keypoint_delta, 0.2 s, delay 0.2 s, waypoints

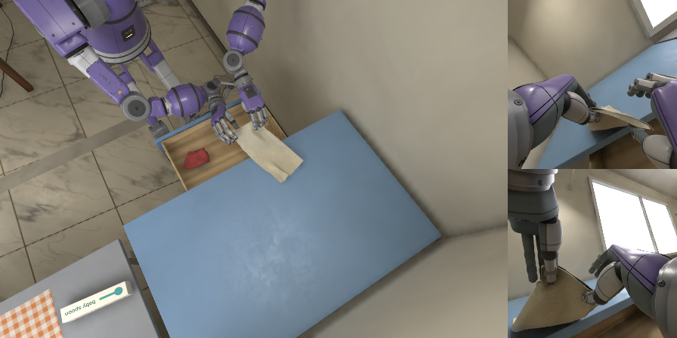R -55 912 487, 65 33 -68, -35 -67 -66, 42, tips 15 18 125, 21 75 125, 4 75 125, -13 75 122. L 16 881 511, 23 88 -42, -43 48 77, 0, tips 15 -38 126, 22 -52 126, 4 -49 126, -13 -47 122. Base. Camera 1785, 1 93 36, 100 -1 0

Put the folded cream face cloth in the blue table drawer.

R487500489506499512516505515t500502500i500500500m500499500r500500500 L500500500t501485495i499508497m501505497r500500500 B501500500
